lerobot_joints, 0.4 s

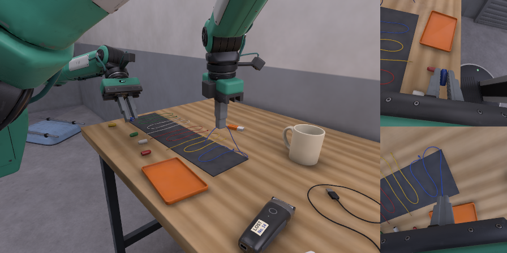R joints -41 136 31 118 110 -56 75, 517 -282 126, 8 2 -100, -40 -92 -4, 0. L joints 70 34 -73 121 -85 62 -20, 415 -38 111, -20 -66 -72, -97 22 6, 13. Torso joints 544. Camera 57 -583 338, 70 61 -38, 66 -75 0
{"right_j1.pos": -40.5, "right_j2.pos": 136.1, "right_j3.pos": 31.5, "right_j4.pos": 118.3, "right_j5.pos": 110.4, "right_j6.pos": -56.1, "right_j7.pos": 75.4, "right_grip.pos": 0, "left_j1.pos": 69.5, "left_j2.pos": 34.1, "left_j3.pos": -73.5, "left_j4.pos": 121.4, "left_j5.pos": -84.7, "left_j6.pos": 62.3, "left_j7.pos": -20.1, "left_grip.pos": 12, "t1.pos": 544.3}

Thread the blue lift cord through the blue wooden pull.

{"right_j1.pos": -27.4, "right_j2.pos": 133.9, "right_j3.pos": 31.1, "right_j4.pos": 120.9, "right_j5.pos": 115.3, "right_j6.pos": -61.0, "right_j7.pos": 89.4, "right_grip.pos": 0, "left_j1.pos": 67.2, "left_j2.pos": 24.5, "left_j3.pos": -69.9, "left_j4.pos": 113.1, "left_j5.pos": -83.5, "left_j6.pos": 50.9, "left_j7.pos": -14.4, "left_grip.pos": 0, "t1.pos": 544.0}
